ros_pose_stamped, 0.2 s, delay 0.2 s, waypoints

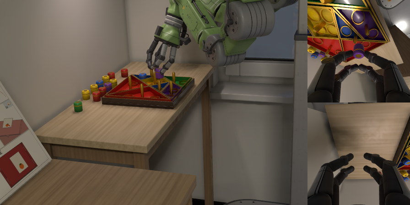R 444 -336 854, 17 0 -98, 0 100 0, 24, tips 18 -20 146, 18 20 146, -18 20 146, -18 -20 146. L 399 14 855, 32 34 -88, -74 67 -1, 22, tips 18 18 146, 18 -20 146, -18 -7 142, -18 7 143. Base. Camera -202 1566 1340, 35 -87 -34, -94 -35 -6
right_pose: {position: {x: 0.4443, y: -0.3363, z: 0.8537}, orientation: {x: -0.001, y: 0.996, z: 0.002, w: 0.087}}
right_gripper: {position: 0.0236}
right_thumb: {thumb_x: 0.0181, thumb_y: -0.0196, thumb_z: 0.1464}
right_index: {index_x: 0.0184, index_y: 0.0200, index_z: 0.1462}
right_middle: {middle_x: -0.0184, middle_y: 0.0196, middle_z: 0.1464}
right_ring: {ring_x: -0.0184, ring_y: -0.0196, ring_z: 0.1463}
left_pose: {position: {x: 0.3994, y: 0.0136, z: 0.8548}, orientation: {x: -0.396, y: 0.886, z: 0.093, w: 0.222}}
left_gripper: {position: 0.0222}
left_thumb: {thumb_x: 0.0183, thumb_y: 0.0185, thumb_z: 0.1461}
left_index: {index_x: 0.0184, index_y: -0.0197, index_z: 0.1463}
left_middle: {middle_x: -0.0184, middle_y: -0.0073, middle_z: 0.1424}
left_ring: {ring_x: -0.0184, ring_y: 0.0070, ring_z: 0.1427}
base: {forward: 0.0000, left: 0.0000, turn_left: 0.000}

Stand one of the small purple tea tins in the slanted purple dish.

right_pose: {position: {x: 0.4447, y: -0.3368, z: 0.8534}, orientation: {x: 0.000, y: 0.996, z: 0.002, w: 0.089}}
right_gripper: {position: 0.0241}
right_thumb: {thumb_x: 0.0180, thumb_y: -0.0196, thumb_z: 0.1463}
right_index: {index_x: 0.0184, index_y: 0.0199, index_z: 0.1463}
right_middle: {middle_x: -0.0184, middle_y: 0.0193, middle_z: 0.1468}
right_ring: {ring_x: -0.0184, ring_y: -0.0193, ring_z: 0.1468}
left_pose: {position: {x: 0.3606, y: 0.0376, z: 0.8188}, orientation: {x: -0.434, y: 0.869, z: 0.106, w: 0.215}}
left_gripper: {position: 0.0079}
left_thumb: {thumb_x: 0.0183, thumb_y: 0.0094, thumb_z: 0.1431}
left_index: {index_x: 0.0184, index_y: -0.0063, index_z: 0.1420}
left_middle: {middle_x: -0.0184, middle_y: -0.0059, middle_z: 0.1423}
left_ring: {ring_x: -0.0184, ring_y: 0.0063, ring_z: 0.1425}
base: {forward: 0.0000, left: 0.0003, turn_left: 0.000}
